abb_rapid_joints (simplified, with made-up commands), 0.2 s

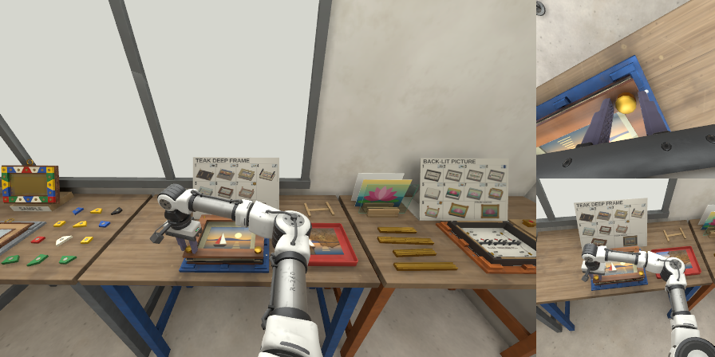R joints 14 86 -86 91 87 -94 -89, 710 289 71, -1 0 -100, 24 97 0, 35. Torso joints 676. Base. Camera 260 1 629, 86 1 -51, 1 -100 0
MoveAbsJ [14.1,86.0,-86.0,91.4,86.5,-94.2,-88.8], v10, fine, tool0;
g_MoveTo 35.2;
Set_torso [675.6];
Set_base [0.0,0.0,0.0];

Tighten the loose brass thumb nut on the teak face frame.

MoveAbsJ [13.9,85.9,-85.9,91.4,86.1,-94.5,-101.1], v10, fine, tool0;
g_MoveTo 21.2;
Set_base [0.0,-0.2,0.0];
